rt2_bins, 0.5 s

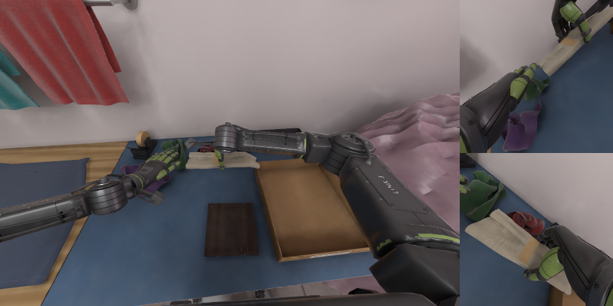R 515 11 878, -1 0 -100, 100 4 -1, 63, tips 15 4 124, 21 83 125, 4 82 125, -13 81 122, -28 90 109. L 436 211 867, 29 -8 -95, -93 23 -30, 30, tips 56 -104 74, 26 -144 97, 4 -154 102, -18 -145 97, -40 -125 83. Base. Head -3 46. Camera 103 -2 1343, 69 -4 -72, -5 -100 0

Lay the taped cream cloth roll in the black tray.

0 144 91 130 129 124 128 126 128 128 128 128 128 128 128 128 128 128 128 128 128 128 128 128 128 128 128 128 128 178 128 128 128 128 128 128 128 128 128 128 128 128 128 128 128 128 128 128 128 128
